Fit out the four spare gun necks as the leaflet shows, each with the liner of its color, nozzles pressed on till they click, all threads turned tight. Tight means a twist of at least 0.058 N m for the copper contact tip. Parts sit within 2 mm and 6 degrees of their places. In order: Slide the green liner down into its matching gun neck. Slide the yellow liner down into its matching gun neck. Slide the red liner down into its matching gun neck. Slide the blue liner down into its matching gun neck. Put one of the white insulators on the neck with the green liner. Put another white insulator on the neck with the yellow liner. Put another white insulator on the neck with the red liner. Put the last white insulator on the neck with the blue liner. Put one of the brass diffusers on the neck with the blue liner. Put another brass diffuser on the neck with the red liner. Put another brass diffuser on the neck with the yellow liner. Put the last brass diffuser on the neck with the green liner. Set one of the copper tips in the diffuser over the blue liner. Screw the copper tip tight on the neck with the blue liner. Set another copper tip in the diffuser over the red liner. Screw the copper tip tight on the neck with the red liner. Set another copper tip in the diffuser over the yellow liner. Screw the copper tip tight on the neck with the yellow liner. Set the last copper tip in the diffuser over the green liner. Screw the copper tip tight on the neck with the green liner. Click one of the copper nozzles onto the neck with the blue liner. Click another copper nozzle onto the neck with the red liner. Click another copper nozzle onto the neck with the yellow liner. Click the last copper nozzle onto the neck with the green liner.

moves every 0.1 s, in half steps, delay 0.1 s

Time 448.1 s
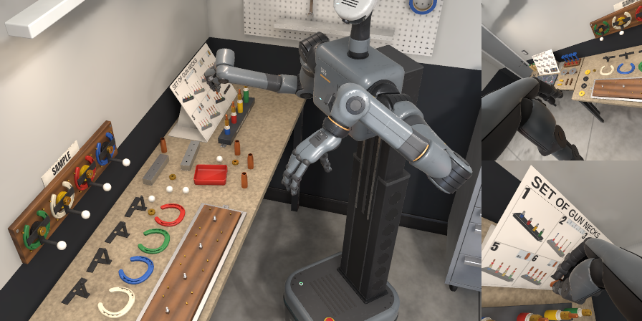C539 R469813759517597515432500574000t517538623i524556625m506552624r486542557e566794729 L540727508501600501590499545096t517513622i529394623m506393625r482393621e635734519

B443500498
Rt501508497i499493497 B444500498
Rt501506498i500494498m500498499 B451500498
B461500499
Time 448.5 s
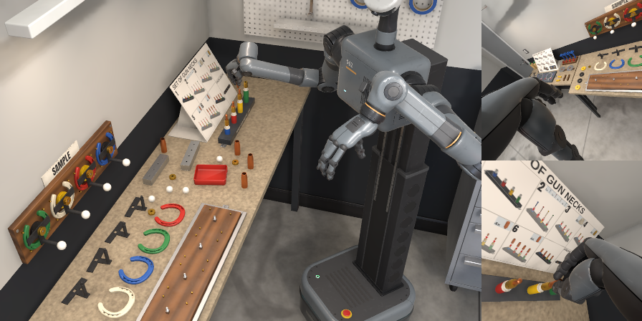C539 R493812771515598514432500573000t517538623i524556625m506552625r486542557e587794740 L565725520500600500590500544096t517513622i529394623m506393625r482393621e656734530

B475500499
B490500500
hold
hold
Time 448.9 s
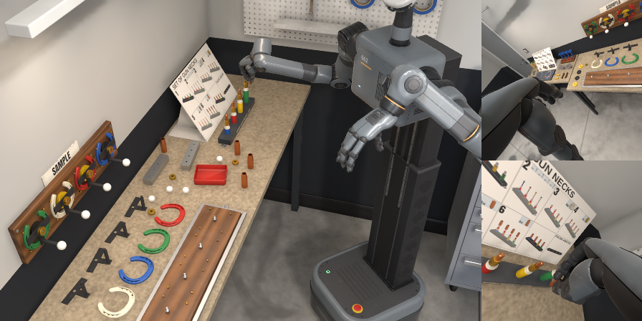C539 R505812776515598514432500573000t517538623i524556625m506552625r486542557e599794745 L575725526500600500590500544096t517513622i529394623m506393625r482393621e666734535

hold
hold
hold
hold
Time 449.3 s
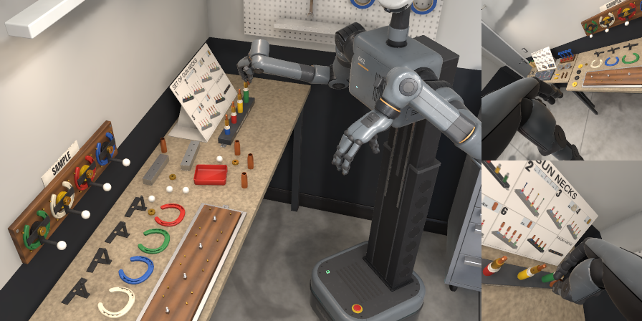C539 R502813775516598515432500573000t517538623i524556625m506552625r486542557e598794745 L573726525500600501590499544096t517513622i529394623m506393625r482393621e666734535

hold
R496500499
hold
R500500503500498500500
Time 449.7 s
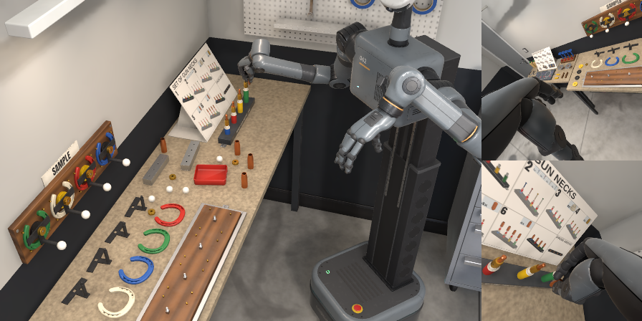C539 R503812775516598515432500573000t517538623i524556625m506552625r486542557e598794745 L574726525500600500590500544096t517513622i529394623m506393625r482393621e666734535

R501502523499486501500
R498506547497472506500
R493508570497466506500
R490510583496466504500t501508497i499493497
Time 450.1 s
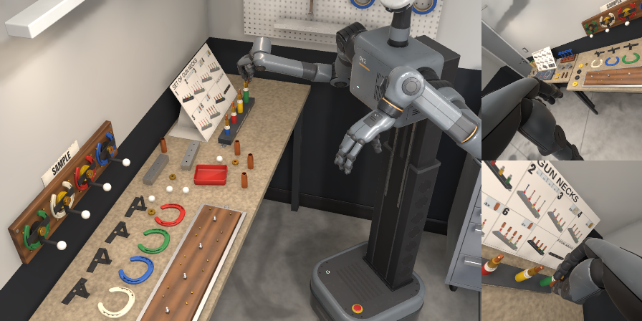C539 R502813780512598515424499566000t517538623i524556625m506552625r486542557e601792747 L574726525500600501590500544096t517513622i529394623m506393625r482393621e666734535

R487512586496466504500t501510497m500497499
R488516581496466504500
R493522567495466506500t502511496i499492497
R497526548496468507500m500496498
